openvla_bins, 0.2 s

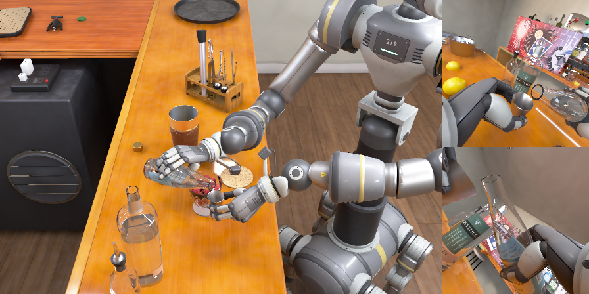R -128 80 1107, -71 70 2, -39 -37 -84, 49, tips 13 9 104, 17 77 107, 4 64 106, -11 68 103, -23 70 92. L -10 134 1054, -74 13 66, 47 -59 65, 25, tips 13 -20 104, 20 -58 105, 5 -57 105, -8 -35 48, -18 -34 44. Camera 923, 0 -78 -63

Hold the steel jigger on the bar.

128 126 124 135 122 135 107 128 128 128 128 128 128 128 128 128 128 128 128 128 128 128 128 128 128 127 130 126 33 128 128 128 128 128 128 128 128 128 128 128 128 128 128 128
